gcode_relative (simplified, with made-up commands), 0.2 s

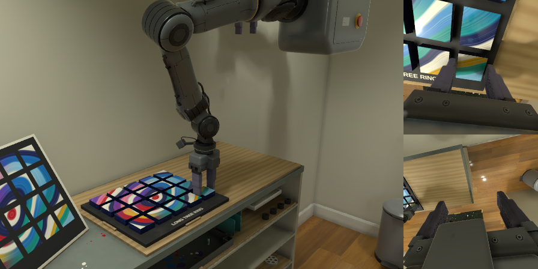R 407 -157 508, 0 0 -100, 0 -100 0, 94. L 169 372 50, 0 0 -100, 0 -100 0, 54. Base. Camera -545 1195 577, 63 -71 -31, -75 -66 1

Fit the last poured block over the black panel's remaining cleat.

T2 G91 G1 X2.0 Y-1.5 Z18.8
